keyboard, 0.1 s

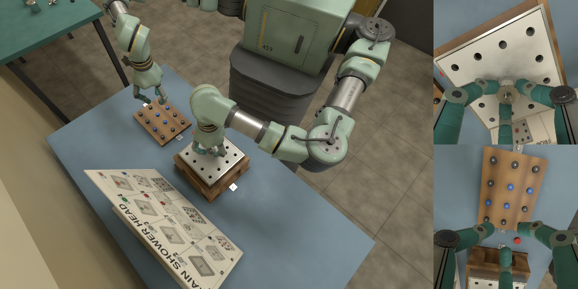R -218 647 537, 0 100 0, 91 0 41, 35, tips 0 -26 147, 22 13 147, -22 12 147. L -27 689 357, 0 100 0, 75 0 -66, 25, tips 0 23 147, 16 -8 146, -17 -11 147. Base. Camera 818, -1 88 48, 100 1 0

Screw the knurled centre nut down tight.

L> s1 e13 x14
